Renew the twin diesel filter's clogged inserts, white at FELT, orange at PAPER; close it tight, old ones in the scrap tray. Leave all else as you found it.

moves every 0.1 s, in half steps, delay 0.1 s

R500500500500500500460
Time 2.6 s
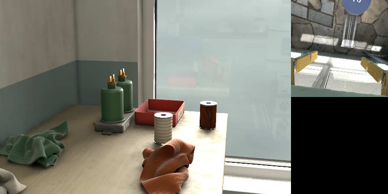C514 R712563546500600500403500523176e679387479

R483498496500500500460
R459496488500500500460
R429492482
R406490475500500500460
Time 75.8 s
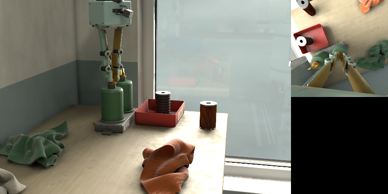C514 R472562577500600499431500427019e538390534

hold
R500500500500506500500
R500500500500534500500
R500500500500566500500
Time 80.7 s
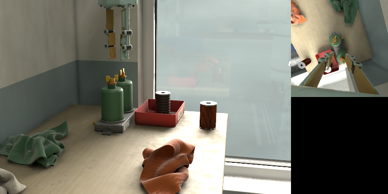C514 R477546597500600499425501566052e548386541

R508508535502466499500
R507514533500466500500
R507522529501466502500
R504530521501466502500
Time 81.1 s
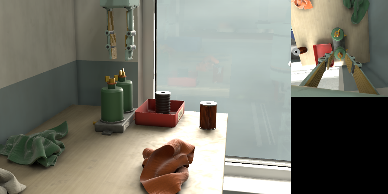C514 R479548604500600499411501545052e548389546

R503540512503472501500
R502548506503480501500
R501550502503488501500
R500544500
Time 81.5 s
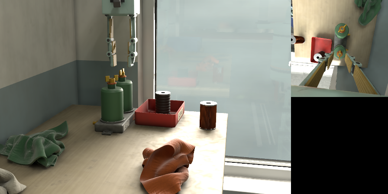C514 R480556607500600499403500526052e547393549

R500530500500500500500
hold
hold
hold
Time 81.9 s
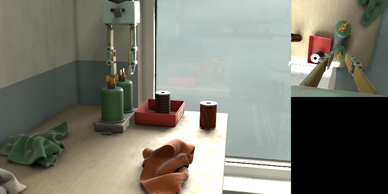C514 R480562607500600499403500523052e545397551

hold
R500502500500500500460
R500500500500500500460
R500500500500500500460
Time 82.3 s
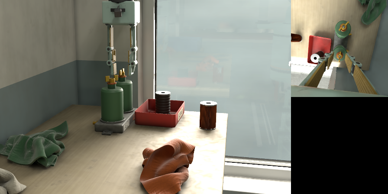C514 R480562607500600499403500524051e545397551

R500500500500500500460
R500500500500500500466
hold
hold
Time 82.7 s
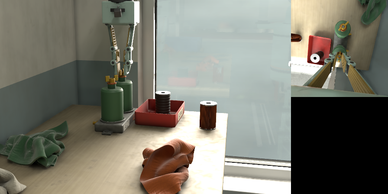C514 R479562607500600499403500524020e545397551

hold
R502500499500482500500
R502500499500450500500
R502500499500424500500
R502500499500414500500
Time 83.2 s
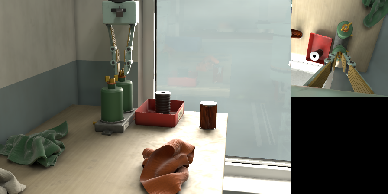C514 R479562607500600499400500509019e545397551

R502500499500412500500
R502500499500412500500
R502500499501414502500
R502500499501414502500
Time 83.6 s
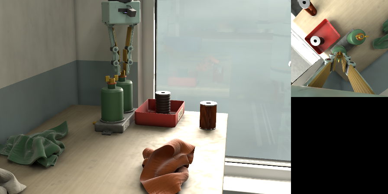C514 R479562607500600499414500449019e544397551

R502500499500414500500
R503500501499414498500
R503500501499414498500
R503500501500414500500
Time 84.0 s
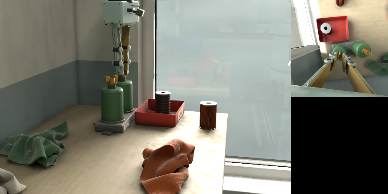C514 R479562607500600499459499409019e545397551

R502500499500414500500
R502500499500432500524
R503500501500466500500
hold
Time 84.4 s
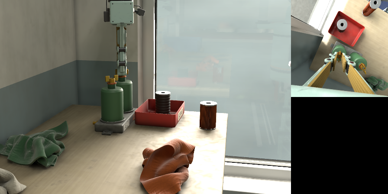C514 R479562607500600499516499401019e545397551

R500500500500500500500
hold
hold
R515498512500500500514
